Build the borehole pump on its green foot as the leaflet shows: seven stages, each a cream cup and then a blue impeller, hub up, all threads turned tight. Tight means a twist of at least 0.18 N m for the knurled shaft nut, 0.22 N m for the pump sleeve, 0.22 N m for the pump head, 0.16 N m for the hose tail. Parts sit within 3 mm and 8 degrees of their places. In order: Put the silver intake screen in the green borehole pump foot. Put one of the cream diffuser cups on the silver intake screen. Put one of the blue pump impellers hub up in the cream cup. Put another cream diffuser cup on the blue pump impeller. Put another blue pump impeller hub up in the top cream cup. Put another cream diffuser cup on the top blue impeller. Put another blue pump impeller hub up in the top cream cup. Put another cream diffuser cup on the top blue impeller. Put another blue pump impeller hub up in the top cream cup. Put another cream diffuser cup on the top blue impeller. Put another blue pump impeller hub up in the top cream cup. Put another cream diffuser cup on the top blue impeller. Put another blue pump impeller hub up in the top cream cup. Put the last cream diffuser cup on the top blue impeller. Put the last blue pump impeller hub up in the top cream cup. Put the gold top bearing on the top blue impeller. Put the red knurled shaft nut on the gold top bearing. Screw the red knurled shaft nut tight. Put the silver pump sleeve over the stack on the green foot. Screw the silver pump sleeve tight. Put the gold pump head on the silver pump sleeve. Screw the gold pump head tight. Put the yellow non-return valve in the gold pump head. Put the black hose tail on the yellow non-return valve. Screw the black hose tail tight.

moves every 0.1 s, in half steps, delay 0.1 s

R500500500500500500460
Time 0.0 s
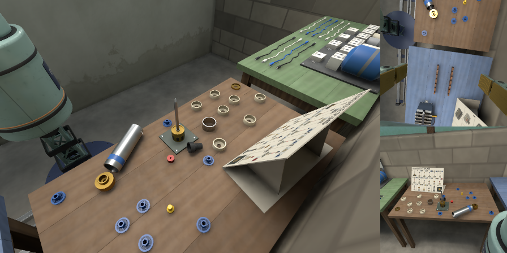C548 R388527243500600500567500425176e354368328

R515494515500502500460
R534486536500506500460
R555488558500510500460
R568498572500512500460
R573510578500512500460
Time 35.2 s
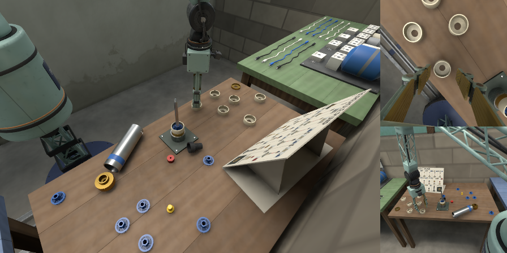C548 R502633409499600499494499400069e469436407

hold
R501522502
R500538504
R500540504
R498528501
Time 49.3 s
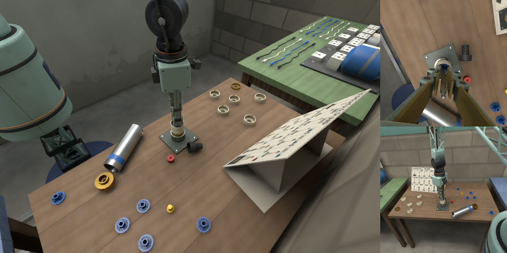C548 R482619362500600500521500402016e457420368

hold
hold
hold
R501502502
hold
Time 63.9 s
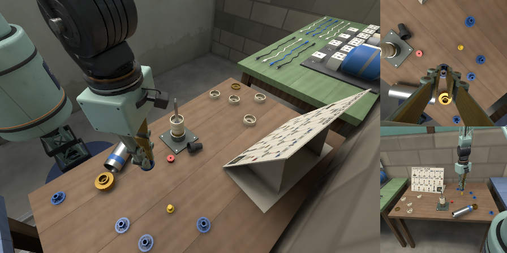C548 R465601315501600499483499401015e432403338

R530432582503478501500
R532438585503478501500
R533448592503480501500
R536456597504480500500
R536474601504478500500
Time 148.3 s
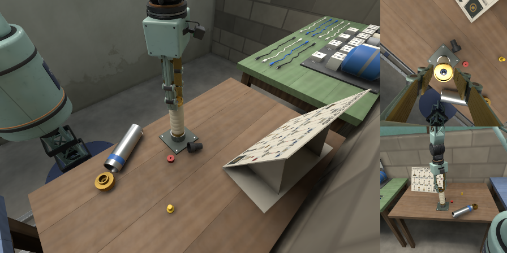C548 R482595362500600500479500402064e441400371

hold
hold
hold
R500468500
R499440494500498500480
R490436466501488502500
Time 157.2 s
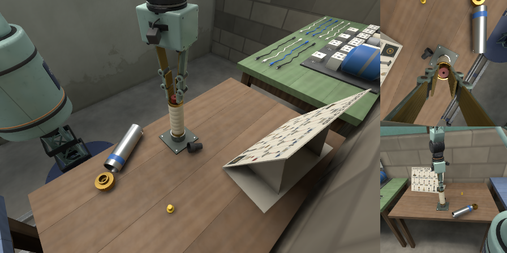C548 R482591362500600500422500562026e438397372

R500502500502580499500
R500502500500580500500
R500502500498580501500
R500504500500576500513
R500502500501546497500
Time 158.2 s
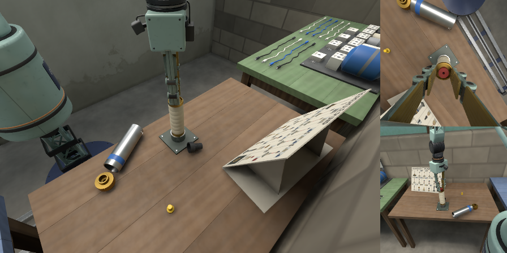C548 R482591362500600500502500600039e438397372

R500500500500430500500
R500500500500418500500
R500500500500418500500
R500500500500420500500
R500500500500420500500
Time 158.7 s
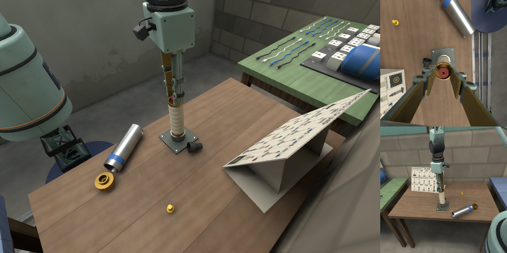C548 R482591362500600500446500584039e438397372

R500500500500418500500
R500500500500420500500
R500500500500420500500
R500500500500420500500
R500500500500420500500
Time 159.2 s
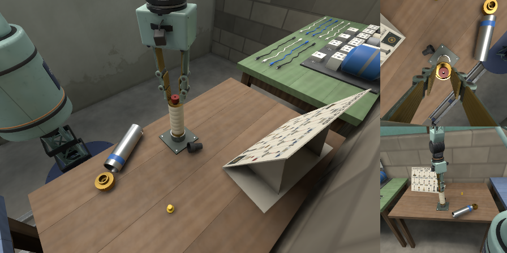C548 R482591362500600500403500522039e438397372

R500500500500420500500
R500500500500420500500
R500500500500420500500
R500500500500420500500
R500500500498418501500
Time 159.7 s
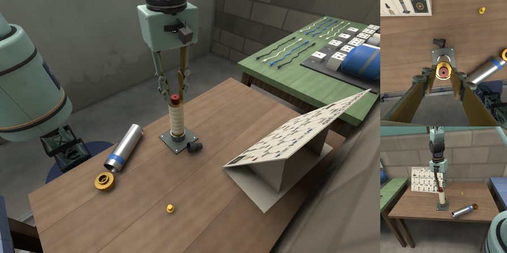C548 R482591362500600500419500441039e438397371

R500500500498420501500
R500500500500420500500
R500500500500420500500
R500500500500420500500
R500500500500420500500
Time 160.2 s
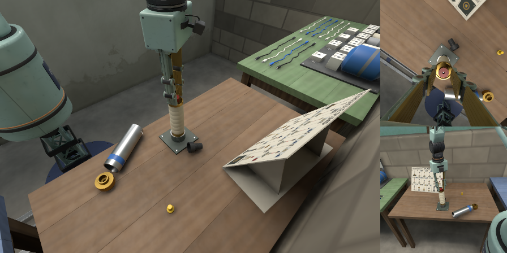C548 R482591363500600500484500401039e438397372

R500500500500420500500
R500500500500420500500
R500500500500420500500
R500500500500420500500
R500500500500420500500
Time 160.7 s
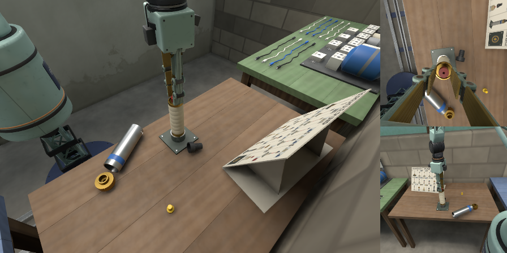C548 R482591362500600500558500418039e438397372

R500500500500420500500
R500500500500420500500
R500500500500418500500
R500500500500420500500
R500500500500420500500
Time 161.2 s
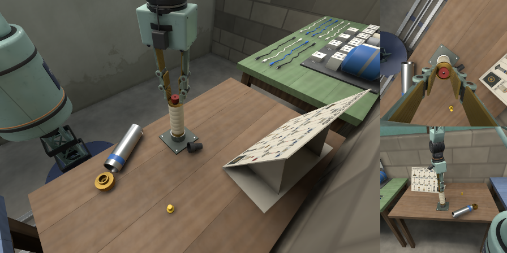C548 R482591363500600500597500475039e438397372

R500500500500420500500
R500500500500420500500
R500500500500420500500
R500500500500420500500
R500500500500420500500
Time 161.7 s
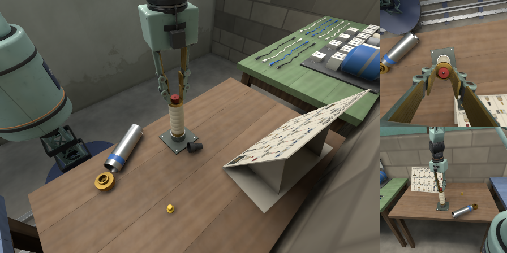C548 R482591363500600500583500556039e438397372

R500500500500418500500
R500500500500428500500
R500500500500462500500
R500500500500490500500
hold
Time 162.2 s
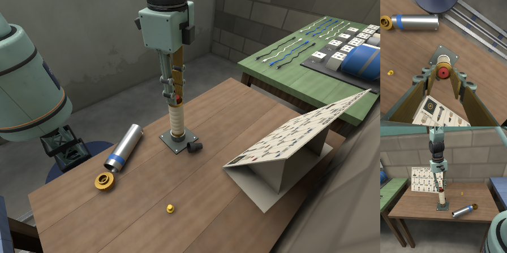C548 R482591363500600500539500592039e438397372

R500500500500502500478
hold
R500500500500500500500
hold
hold
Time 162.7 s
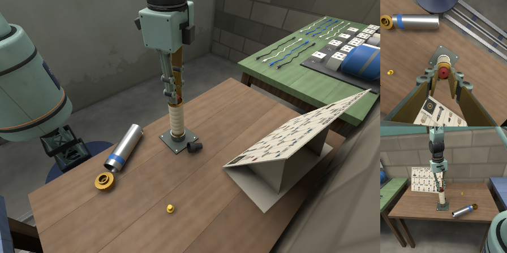C548 R482591362500600500540500592026e438397372

hold
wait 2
R500500500500534500500
R500500500500568500500
R500500500500580500500
R500500500500580500500
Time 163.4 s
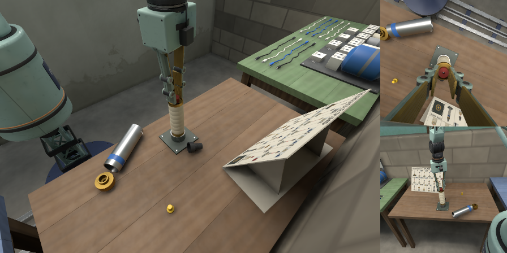C548 R482591362500600500562500579026e438397372

R500500500500580500500
R500500500500582500500
R500500500500580500500
R500500500500580500500
R500500500500580500500
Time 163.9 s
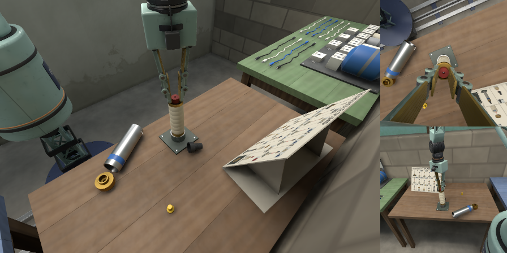C548 R482591362500600500600500505026e438397372

R500500500500580500500
R500500500500580500500
R500500500500580500500
R500500500500580500500
R500500500500580500500
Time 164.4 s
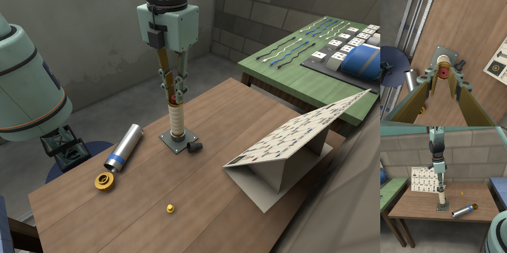C548 R482591362500600500580500440026e438397372

R500500500500580500500
R500500500500580500500
R500500500500580500500
R500500500500580500500
R500500500500580500500
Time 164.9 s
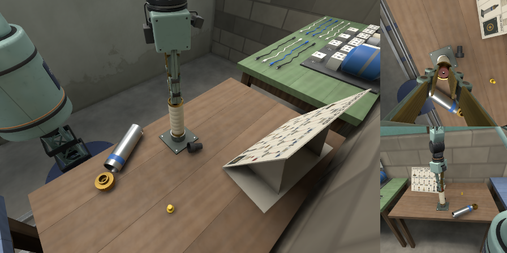C548 R482591362500600500515500401026e438397372

R500500500500580500500
R500500500500582500500
R500500500500582500500
R500500500500580500500
R500500500500580500500
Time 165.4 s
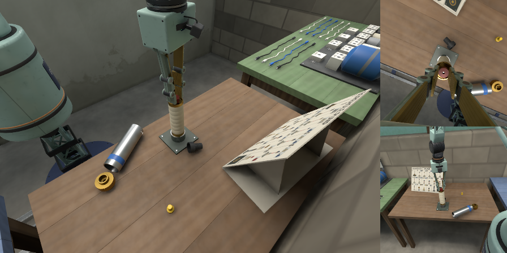C548 R482591362500600500441500419026e438397372

R500500500500580500500
R500500500500580500500
R500500500500580500500
R500500500500580500500
R500500500500580500500
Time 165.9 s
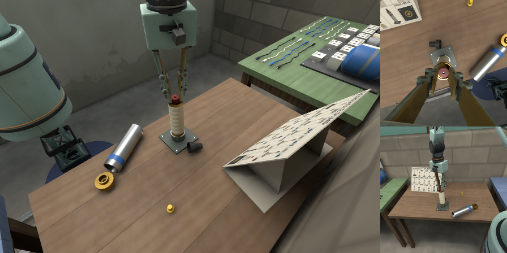C548 R482591362500600500400500491026e438397372

R500500500500580500500
R500500500500580500500
R500500500500580500500
R500500500502580499500
R500500500502580499500
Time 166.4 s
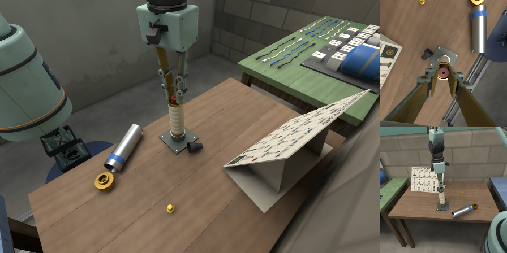C548 R482591362500600500422500563026e438397372

R500500500500580500500
R500500500499580503500
R500500500500580500500
R500500500501570497513
R500500500502540499500
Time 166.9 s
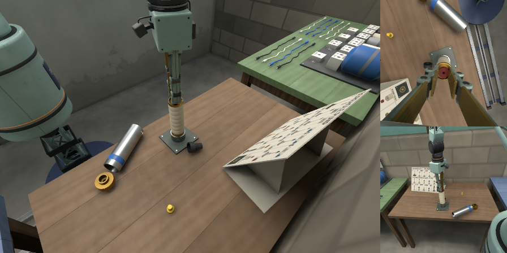C548 R482591362500600500481500598026e438397372

hold
hold
hold
hold
R500500500500466500500
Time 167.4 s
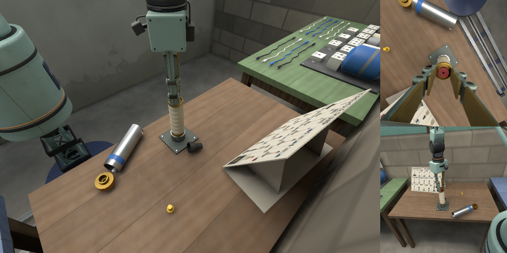C548 R482591362500600500499500600039e438397371

R500500500500432500500
R500500500500418500500
R500500500500418500500
R500500500500420500500
R500500500500420500500
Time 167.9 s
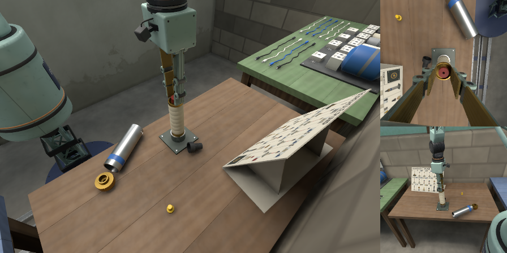C548 R482591362500600500433500574039e438397371

R500500500500420500500
R500500500500420500500
R500502500500420500500
R500500500500422500500
R500500500500422500500
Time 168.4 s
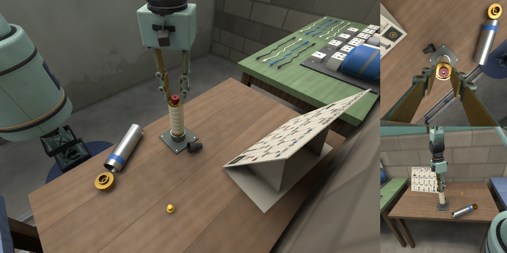C548 R482591362500600500401500514039e438397372

R500500500500420500500
R500500500500420500500
R500500500500420500500
R498500501500420500500
R500500500500420500500
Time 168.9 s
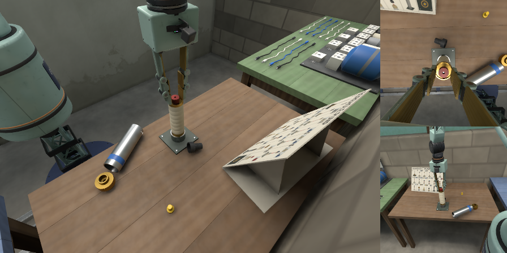C548 R482591362500600500419500441039e438397372

R500500500500420500500
R500500500500420500500
R500500500500420500500
R500500500500422500500
R500500500500422500500
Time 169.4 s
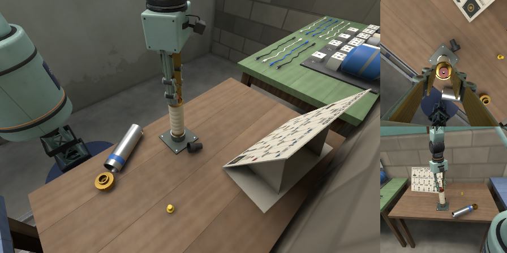C548 R482591362500600500484500401039e438397372

R500500500500420500500
R500500500500420500500
R500500500500420500500
R500500500500420500500
R500500500500420500500
